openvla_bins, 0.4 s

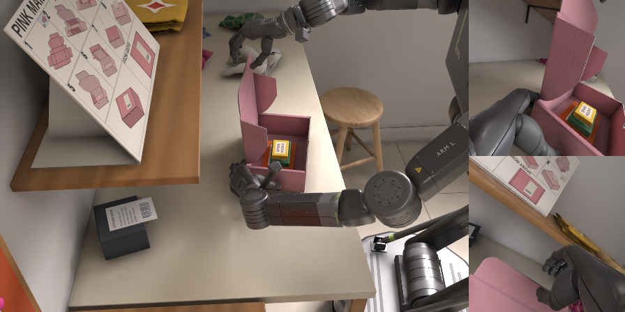R 27 -241 1231, -34 66 67, -92 -37 -11, 30, tips 14 24 124, 21 69 125, 4 70 125, -12 70 122, -27 72 109. L 69 51 1315, 47 -4 88, 77 50 -39, 96, tips 15 12 122, 21 -106 124, 4 -106 125, -12 -107 122, -28 -105 102. Base. Camera 1750, -2 -75 -66

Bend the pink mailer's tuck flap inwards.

129 152 131 128 127 127 80 128 128 128 128 128 128 128 128 128 128 128 128 128 128 128 128 128 128 128 128 128 255 128 128 128 128 128 128 128 128 128 128 128 128 128 128 128 128 128 128
